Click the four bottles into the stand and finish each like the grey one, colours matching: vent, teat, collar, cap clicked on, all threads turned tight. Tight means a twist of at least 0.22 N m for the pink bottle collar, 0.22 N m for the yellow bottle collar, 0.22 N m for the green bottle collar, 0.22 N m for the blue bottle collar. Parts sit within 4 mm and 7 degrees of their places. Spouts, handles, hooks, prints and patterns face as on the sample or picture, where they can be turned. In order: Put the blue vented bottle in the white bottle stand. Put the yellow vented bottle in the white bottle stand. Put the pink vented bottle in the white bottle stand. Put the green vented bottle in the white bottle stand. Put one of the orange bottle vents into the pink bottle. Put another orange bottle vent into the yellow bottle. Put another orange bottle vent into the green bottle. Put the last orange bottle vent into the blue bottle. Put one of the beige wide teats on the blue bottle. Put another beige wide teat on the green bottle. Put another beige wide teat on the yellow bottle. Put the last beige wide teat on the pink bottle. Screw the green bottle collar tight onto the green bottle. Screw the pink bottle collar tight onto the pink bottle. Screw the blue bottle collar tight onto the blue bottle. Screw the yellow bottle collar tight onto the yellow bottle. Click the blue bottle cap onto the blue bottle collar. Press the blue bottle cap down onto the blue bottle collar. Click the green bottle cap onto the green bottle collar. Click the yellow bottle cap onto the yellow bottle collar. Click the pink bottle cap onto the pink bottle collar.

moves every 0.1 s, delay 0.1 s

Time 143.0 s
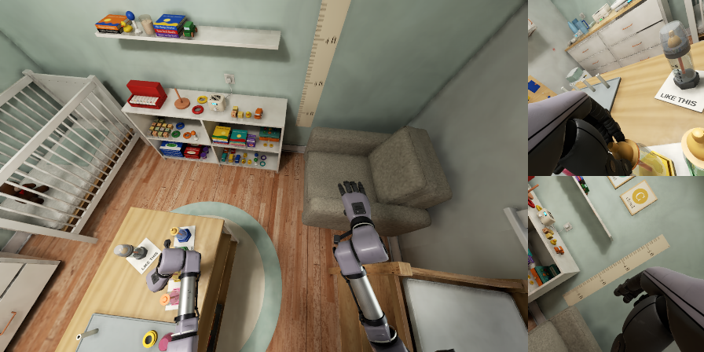C561 R577660313530582549481455587096t515488623i526605624m505606625r484606622l460602603e581649191 L394716251499600499585501553019t515472625i522437625m505440625r488457556l472460551e446655190

hold
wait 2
Lt500495499i500502500m500503499
Lt499500500i500501500m500501500
L499501500t500501500i500499500m500499500
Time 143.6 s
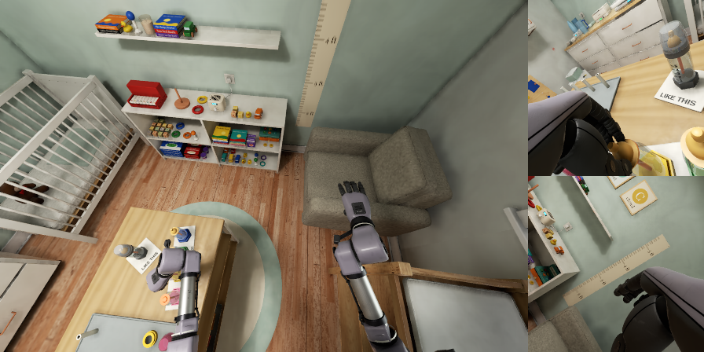C561 R577660313530582549481455587096t515488623i526605624m505606625r484606622l460602603e581649191 L394716251500600499585501553019t515473625i522436625m505440626r488457556l472460551e446656190

hold
Lt500501500i500498500m500499500
Li500498500m500498500
Lt500505500i500495500m500494500
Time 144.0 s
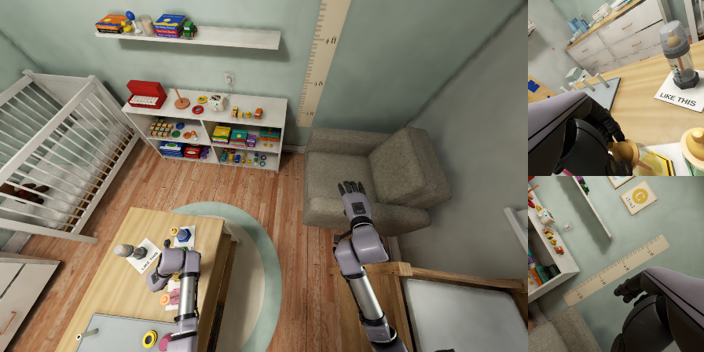C561 R577660313530582549481455587096t515488623i526605624m505606625r484606622l460602603e581649191 L394717251500600499585501553023t515475625i522435625m505438626r488457556l472460551e445656190

Lt500507500i501492500m500489500r500502504l500501504
Lt500508500i501491500m500488500r500503506
Lt500504500r500502508l500501505
Ll500501504
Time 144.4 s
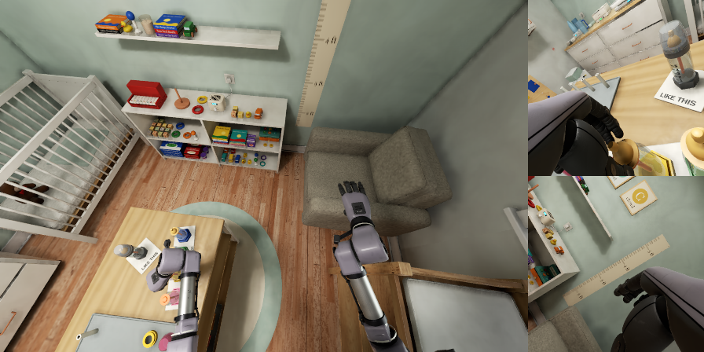C561 R577660313530582549481455587096t515488623i526605624m505606625r484606622l460602603e581649191 L394717251500600499585501553038t515481625i523427625m505428626r488459559l473461554e445655190

Lr500500504l500501504
hold
hold
Lt500499499
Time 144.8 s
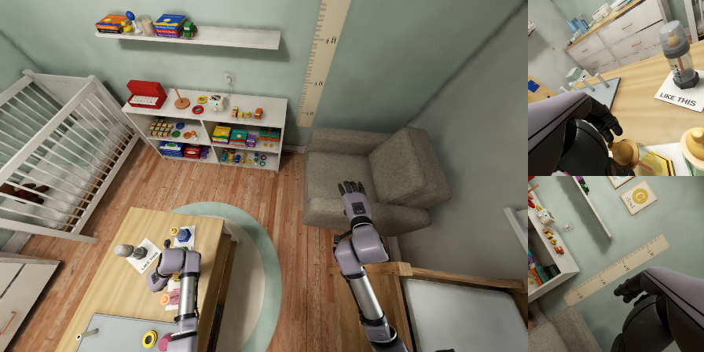C561 R577660313530582549481455587096t515488623i526605624m505606625r484606622l460602603e581649191 L394717251500600499585501553042t515482625i523424625m505424626r489460566l473462559e445656190

hold
L501493497
L501481493500499500500
L501478480
L500485462500499500500
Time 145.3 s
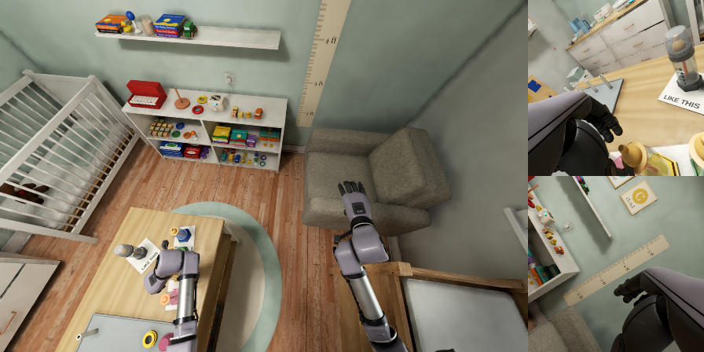C561 R577660313530582549481455587096t515488623i526605624m505606625r484606622l460602603e581649191 L394710247500600499584501554042t515481624i523424625m505424626r489460566l473462559e445655185

L499494448500498500500
L497499444500497500500
L494502445
L492505445500498500500
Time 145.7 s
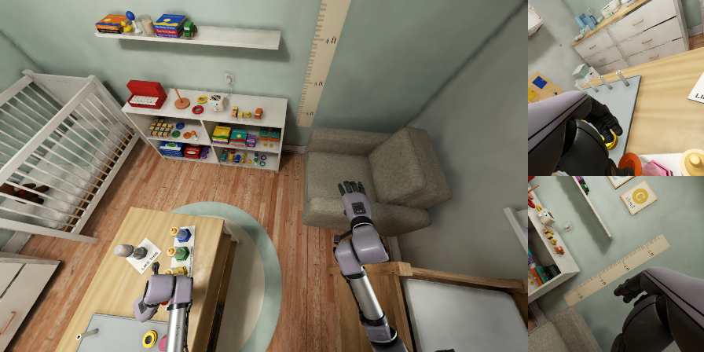C561 R577660313530582549481455587096t515488623i526605624m505606625r484606622l460602603e581649191 L393709224499600499583501556042t515481624i523424625m505424626r489460566l473462559e442649163

L489507447500498500500
L487509448500497500500
L485510447
L483511447500498500500
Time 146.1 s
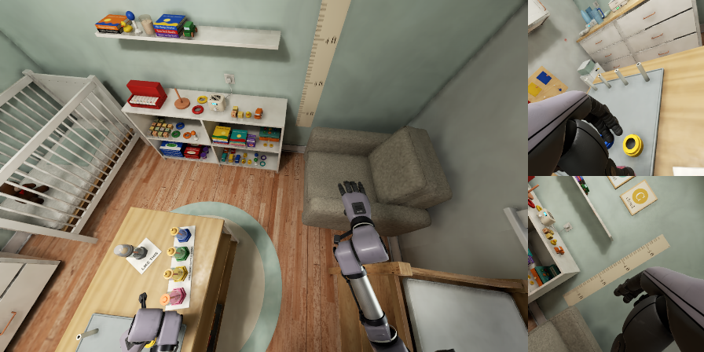C561 R577660313529582549481455587096t515488623i526605624m505606625r484606622l460602603e581649191 L387713202499600500581501559042t515481624i523424625m505424626r489460566l473462559e432637144

L482511450500498500500
L480512450500497500500
L478512452
L476513452500498500500
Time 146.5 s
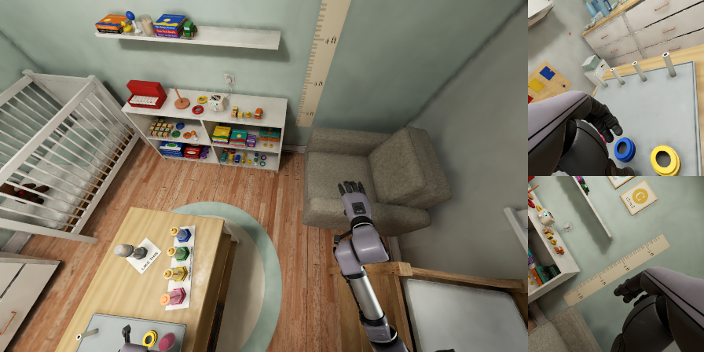C561 R577660313530582549481455587096t515488623i526605624m505606625r484606622l460602603e581649191 L379718181500600500579500561042t515481624i523424625m505424626r489460566l473462559e421622133

L474515453500498500500
L473516456500498500500
L472516457500497500500
L470517457
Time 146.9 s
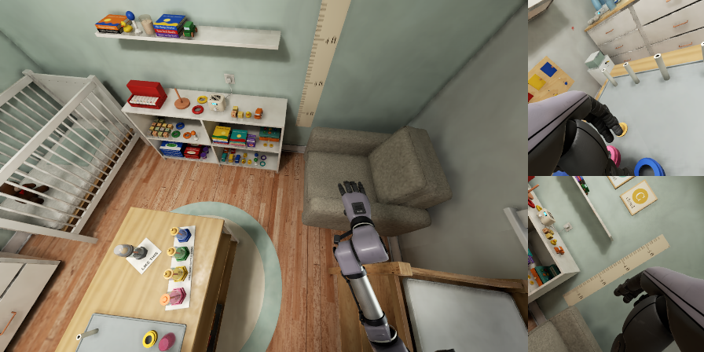C561 R577660313530582549481455587096t515488623i526605624m505606625r484606622l460602603e581649191 L369724163500600500577500563042t515481624i523424625m505424626r489460566l473462559e414616131

L468520459500498500500
L467523462500498500500
L472524470500498500500
L480524479499498500500
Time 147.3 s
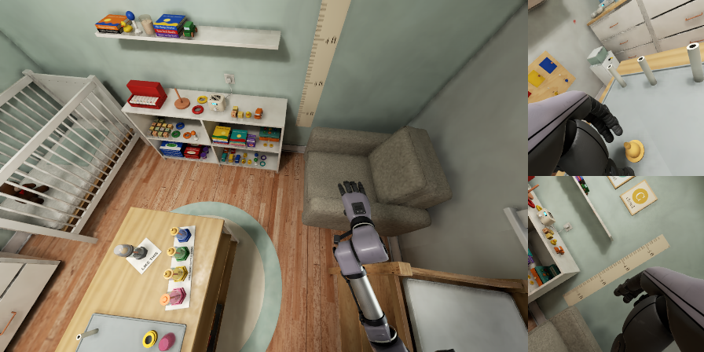C561 R577660313530582549481455587096t515488623i526605624m505606625r484606622l460602603e581649191 L354734145500600501575499566042t515481624i523424625m505424626r489460566l473462559e411619135

L489519488
hold
L500502499
hold
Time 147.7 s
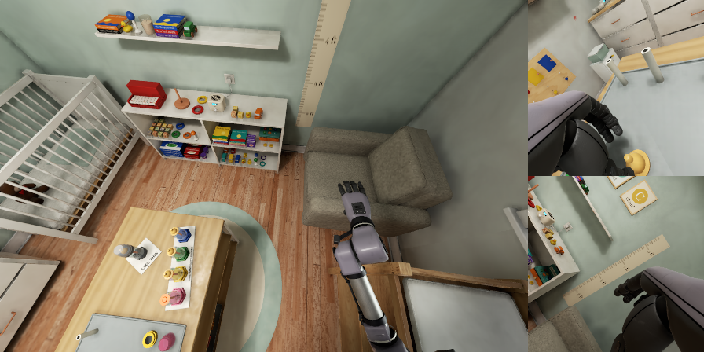C561 R577660313530582549481455587096t515488623i526605624m505606625r484606622l460602603e581649191 L351739142500600500574500567042t515481624i523424625m505424626r489460566l473462559e412624139

hold
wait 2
L500500501
hold
hold
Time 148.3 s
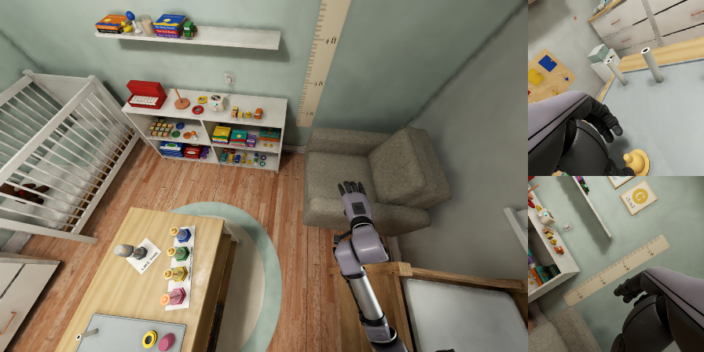C561 R577660313530582549481455587096t515488623i526605624m505606625r484606622l460602603e581649191 L351739142500600500574500567042t515481624i523424625m505424626r489460566l473462559e412625139

hold
L500511500t500497500i500503500m500504500
L501522500t500496500i500505500m500506500
L503523502t500496500
L501517501t500496500i500505500m500506499
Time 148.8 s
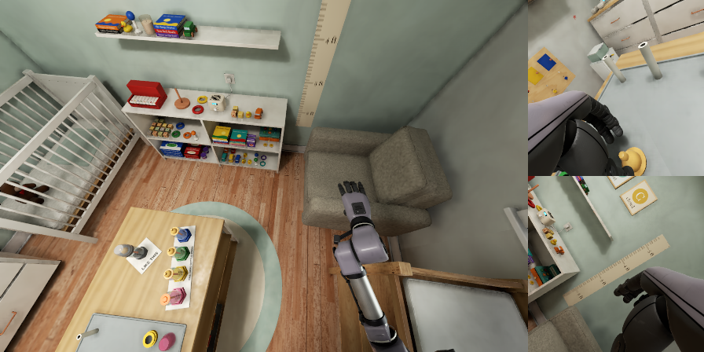C561 R577660313530582549481455587096t515488623i526605624m505606625r484606622l460602603e581649191 L351744142500600500574500567037t515479624i523427625m505428626r489460566l473462559e414629143

L499510500500500501500t500497500i500505500m500506500
L500506500t500497500i500505500m500505500
Lt500497500i500505500m500505500
Lt500496500i500505500m500505500
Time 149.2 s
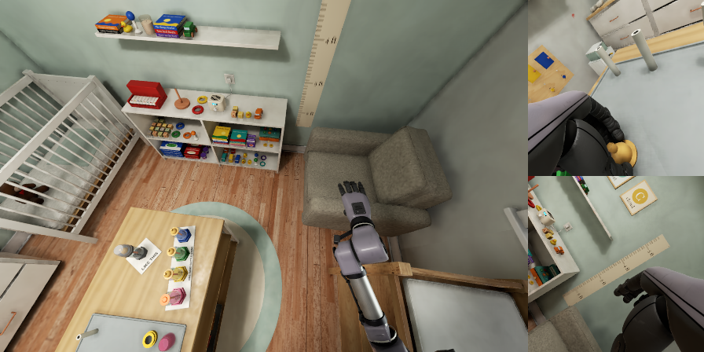C561 R577660313530582549481455587096t515488623i526605624m505606625r484606622l460602603e581649191 L352749142500600500574500567026t515475624i522433625m505435626r489460566l473462559e416635149

Lt500496500i500505500m500505500
Lt500501500i499505500m500501500
Lt500497499i500501499m500502499
Lt501492498i500502499m500503498r500500499l500500499
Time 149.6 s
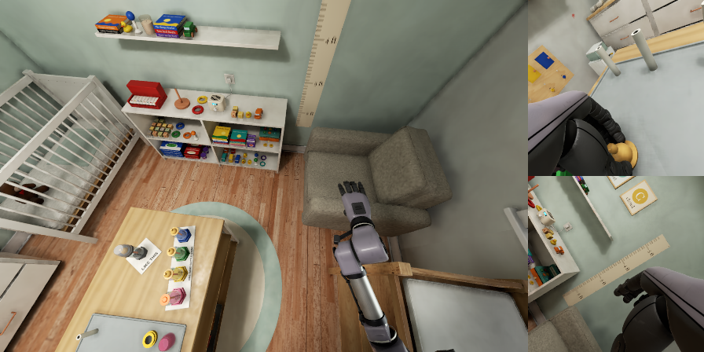C561 R577660313530582549481455587096t515488623i526605624m505606625r484606622l460602603e581649191 L351749142500600500574500567022t515475625i522438626m505438626r489460566l473462559e416635149

L500498500t501487497i500503499m500505498r500500497l500500497
L502487504t501487497i500505499
L505476510500501500500m500506498r500500497
L512470522500502500500i499507498r500500497l500500498
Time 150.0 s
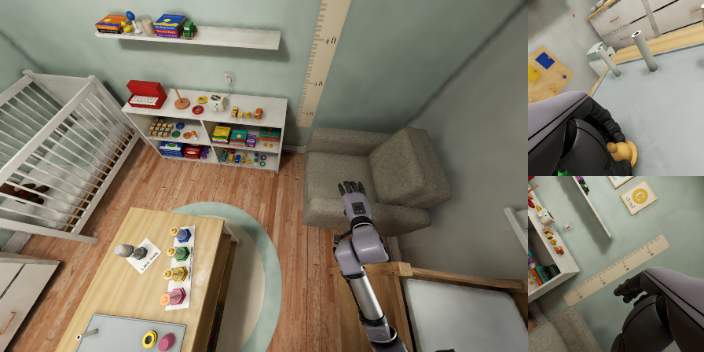C561 R577660313530582549481455587096t515488623i526605624m505606625r484606622l460602603e581649191 L352746144499600500574500567019t515472624i522437626m505438626r489460563l473462557e415630143

L519470534500502499500l500500498
L522472542500503499500r500500497l500500498
L522476544500503500500i500506498r500499497l500499498
L523479545501503500500
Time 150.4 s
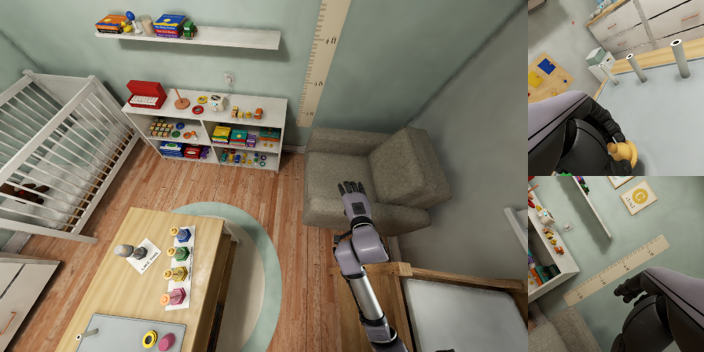C561 R577660313530582549481455587096t515488623i526605624m505606625r484606622l460602603e581649191 L360733158500600500577501564019t515472624i522438625m505439626r489460560l473462555e413621136

L524480546501503499500r500499498l500499498
L525481547500503499500
L524483547500503500500
L525483549500503500500r500499499l500499498
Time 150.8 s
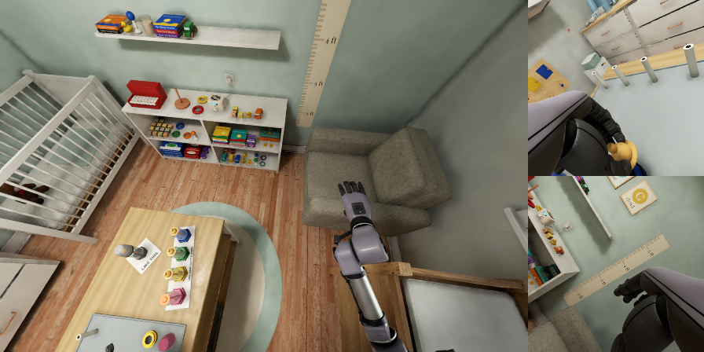C561 R577660313530582549481455587096t515488623i526605624m505606625r484606622l460602603e581649191 L370725177500600500579500561019t515473624i522438625m505439625r488459557l472461552e417624137

L524484548500503500500
L524485547
L525486548500502500500
L525487549500503500500
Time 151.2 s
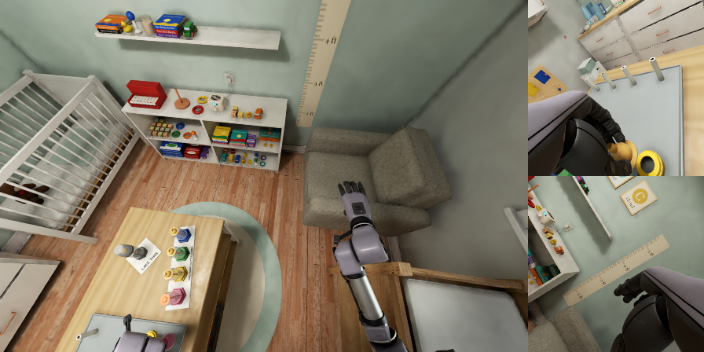C561 R577660313530582549481455587096t515488623i526605624m505606625r484606622l460602603e581649191 L380718197500600500581500558019t515473624i522438625m505439625r488458556l472460551e427635144

L525488549500503500500
L524490547500503500500
L524491546501503500500
L521496539
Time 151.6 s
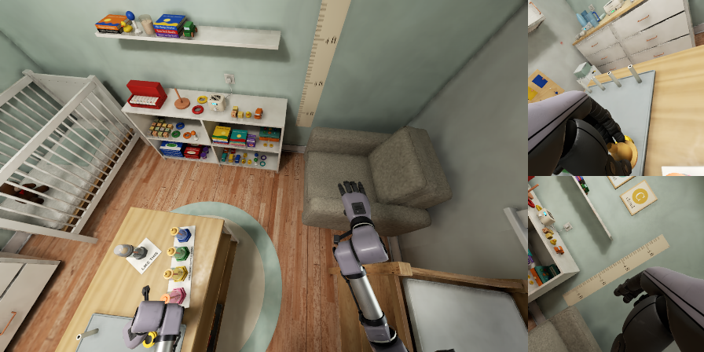C561 R577660313530582549481455587096t515488623i526605624m505606625r484606622l460602603e581649191 L391713218499600500584501555019t515473624i522438625m505439625r488458556l472460551e441647158

L515501529500502500500
L508502516
hold
hold
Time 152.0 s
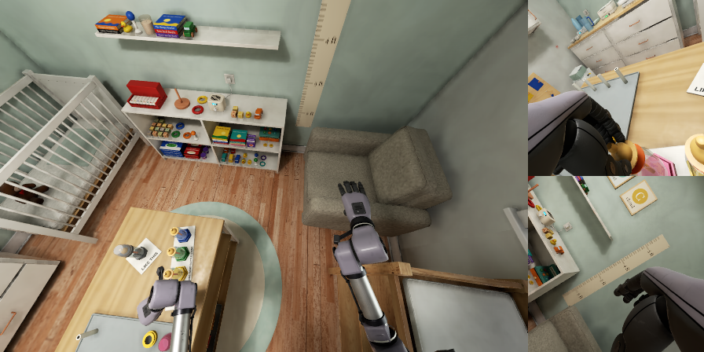C561 R577660313530582549481455587096t515488623i526605624m505606625r484606622l460602603e581649191 L396712228499600500585501553019t515473624i522438625m505439625r488458556l472460551e447651166

hold
L499505500
L498509499
L499510499500499501500
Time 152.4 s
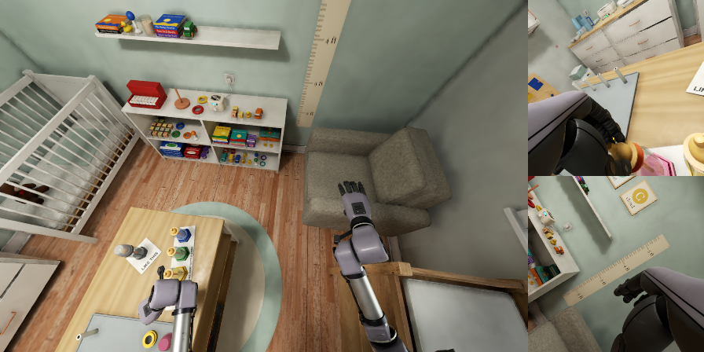C561 R577660313530582549481455587096t515488623i526605624m505606625r484606622l460602603e581649191 L396713228500600500585500553019t515473624i522438625m505439625r488458556l472460551e447651166

L500508500
L500505501
hold
hold
